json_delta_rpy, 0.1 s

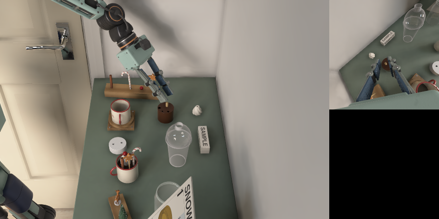R 545 324 957, 59 -28 -75, -43 -90 0, 26. Camera 632 -671 1842, -6 72 -69, 100 9 1

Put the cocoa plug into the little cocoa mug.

{"arm": {"position": {"x": 1.4, "y": -1.2, "z": -5.9}}}
